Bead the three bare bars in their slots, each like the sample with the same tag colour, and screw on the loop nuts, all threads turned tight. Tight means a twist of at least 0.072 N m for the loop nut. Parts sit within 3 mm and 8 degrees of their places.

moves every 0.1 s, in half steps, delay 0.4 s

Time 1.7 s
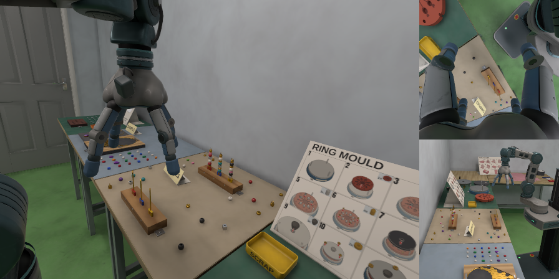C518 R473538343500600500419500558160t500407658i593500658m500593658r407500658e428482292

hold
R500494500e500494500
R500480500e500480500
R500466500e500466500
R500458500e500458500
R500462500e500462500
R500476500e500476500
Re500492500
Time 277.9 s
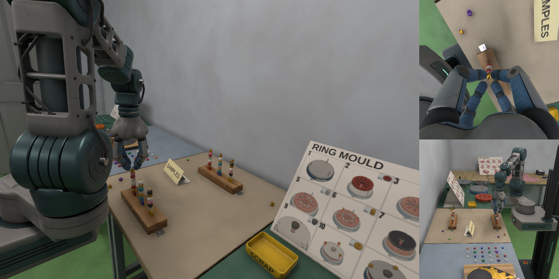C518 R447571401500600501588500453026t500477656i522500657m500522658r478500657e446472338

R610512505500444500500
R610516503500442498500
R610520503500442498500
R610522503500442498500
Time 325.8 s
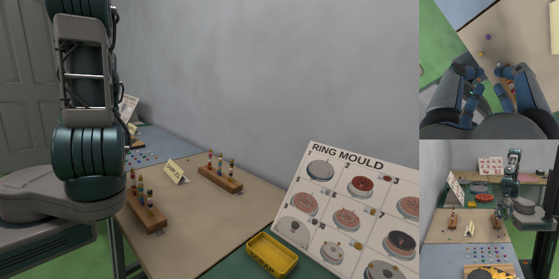C518 R425577414500600500585500448037t500472657i528500657m500528657r472500658e447473356

R496548504500476500500
R498530500500490500500
R500516500
R500506500
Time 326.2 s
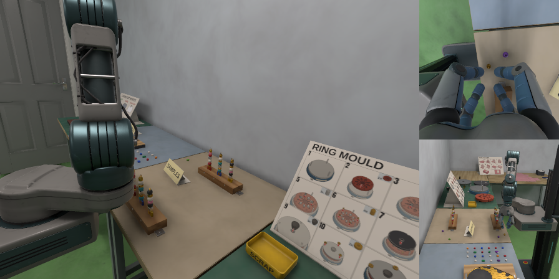C518 R418590419500600500599500490037t500472657i528500657m500528657r472500658e442476371

hold
hold
R500514500
R500526500
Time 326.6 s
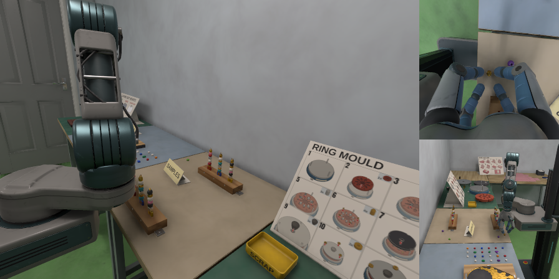C518 R418597419500600500600500501037t500472657i528500657m500528657r472500658e439478377

R500530500
R502526500
R502518500
R500510500
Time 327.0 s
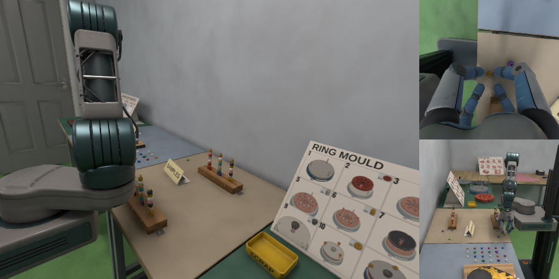C518 R418598419500600500600500501037t500472657i528500657m500528657r472500658e439478378

hold
hold
Rt500505500i495500500m500496500r505500500
hold
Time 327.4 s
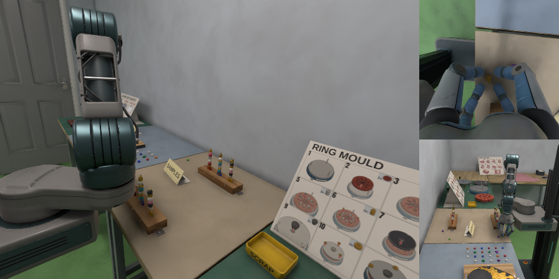C518 R418604419500600500600500501037t500472657i528500657m500528657r472500658e437481382

R500500500502500500500t500505500i495500500m500495500r506500500
Rt500505500i495500500m500495500r506500500
Rt500505500i495500500m500495500r506500500
Rt500505500i495500500m500495500r506500500
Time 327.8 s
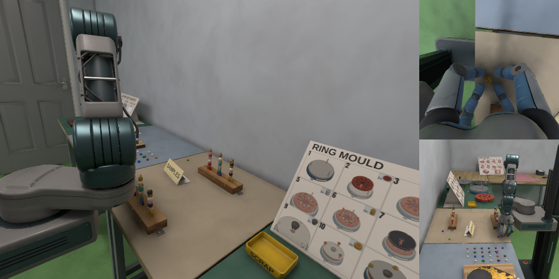C518 R418604419500600500600500501033t500475657i526500657m500526657r474500658e437481382

Rt500505500i495500500m500495500r506500500
Rt500505500i495500500m500495500r506500500
Rt500505500i495500500m500495500r506500500
Rt500505500i495500500m500495500r506500500
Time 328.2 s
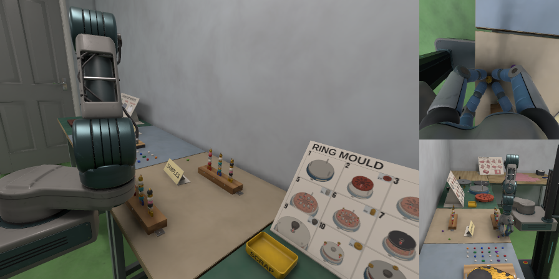C518 R418604419500600500600500501020t500482657i520500657m500520657r481500658e437480382

Rt500501500i499500500m500498500r501500499
Rt500503498i495500497m500495498r506500497
Rt500505496i491500495m500492495r509500494
Rt500505497r509500495
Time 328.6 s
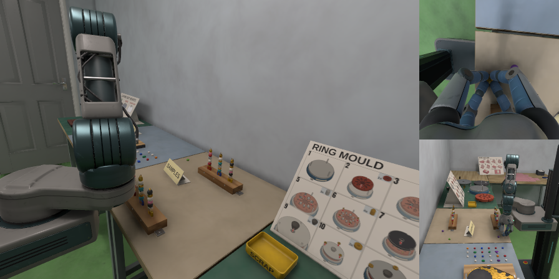C518 R418604419500600500600500501011t500486658i516500658m500516658r486500658e437480382

Ri493500496
Rr508500496
hold
R500496500
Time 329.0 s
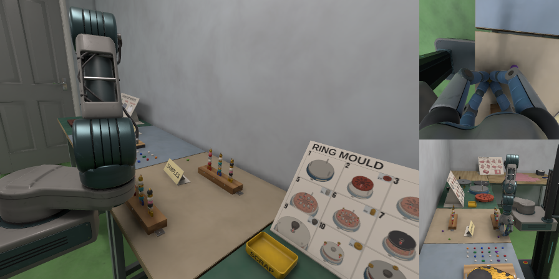C518 R418604419500600500600500501009t500487657i514500657m500515657r487500658e437480382

R500480500
R500462500500498500500
R502450498500492500500
R504444498500484500500
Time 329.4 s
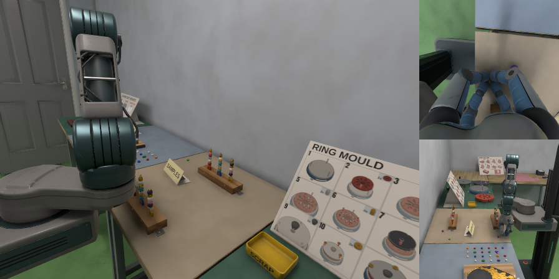C518 R418604419500600501600500501008t500487657i515500657m500515657r487500657e437480382

R506444494498470500500
R508444492498454500500
R515446489500436500500
R519448485500424500500
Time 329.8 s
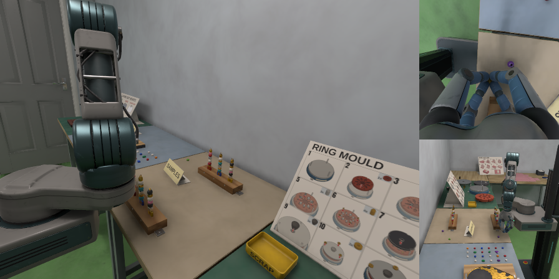C518 R418596419500600501600500505008t500487657i514500657m500515657r487500657e440478377

R523454481500418498500
R525456479500416498500
R529460473498416498500
R533464470498416498500
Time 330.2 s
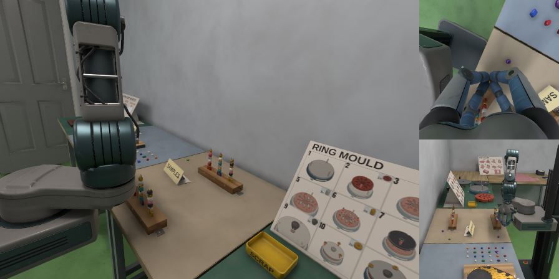C518 R421582417499600501587500549008t500487657i514500657m500514657r487500657e447473365

R537470470498416498500
R540476468498416500500
R540480466500416500500e507502444
R542482466500416498500e499502444
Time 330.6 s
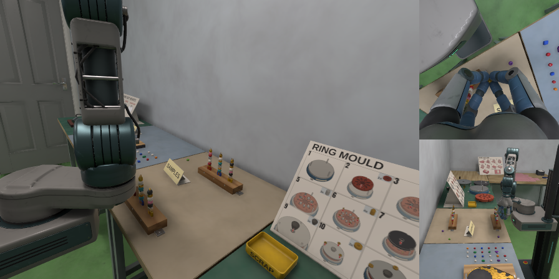C518 R426575412500600501549499587008t500487657i514500657m500514657r487500657e451472357

R542486462500416498500e493502446
R542490464500416498500e490502447
R544492464500416498500e488502451
R544494464500414498500e484502455
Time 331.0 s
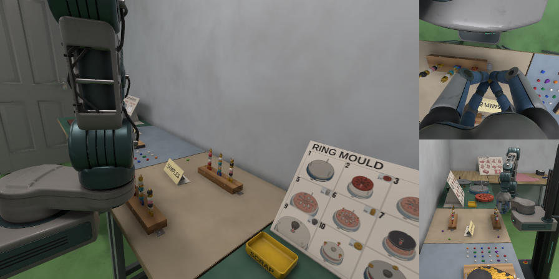C518 R435569405499600501489499599008t500487657i514500657m500514657r487500657e454473344

R544498464498414498500e478500461
R544500462498416498500e476500465
R544502462500416498500e474500467
R544504464500416500500e471498473
